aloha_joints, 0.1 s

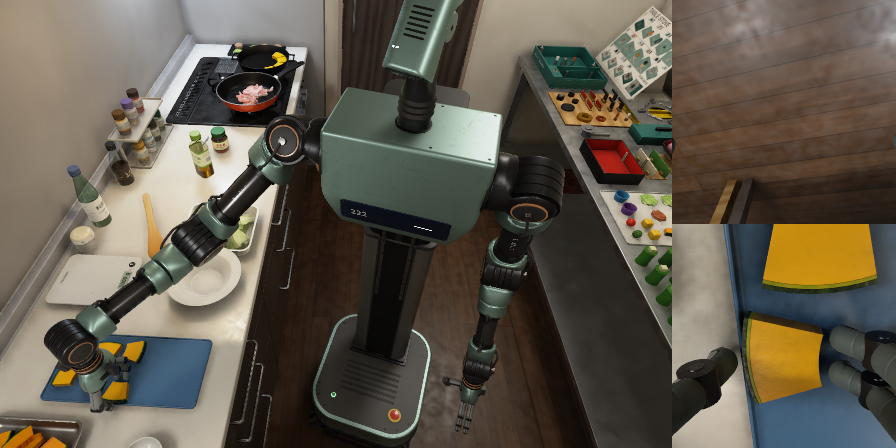R joints 30 34 55 29 -90 145, 526 -535 872, 0 0 -100, -96 -27 0, 54, tips 0 -36 146, 12 35 147, -12 35 147. L joints -17 6 43 -1 -20 1, 140 316 504, 10 9 -99, -99 4 -9, 126, tips 0 75 145, 12 -74 147, -12 -74 147. Torso joints 796. Base. Camera 740 71 1875, -65 -21 -73, -32 95 1
[-0.298, 0.099, 0.748, -0.009, -0.353, 0.010, 1.00, 0.000, 0.075, 0.145, 0.012, -0.074, 0.147, -0.012, -0.074, 0.147, 0.531, 0.597, 0.960, 0.503, -1.572, 2.536, 0.43, 0.000, -0.036, 0.146, 0.012, 0.035, 0.147, -0.012, 0.035, 0.147, 0.796, 0.000, 0.000, 0.000]

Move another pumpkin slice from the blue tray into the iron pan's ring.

[-0.298, 0.099, 0.748, -0.008, -0.353, 0.010, 1.00, 0.000, 0.075, 0.145, 0.012, -0.074, 0.147, -0.012, -0.074, 0.147, 0.531, 0.596, 0.957, 0.502, -1.568, 2.535, 0.43, 0.000, -0.037, 0.146, 0.012, 0.035, 0.147, -0.012, 0.035, 0.147, 0.796, 0.000, 0.000, 0.000]
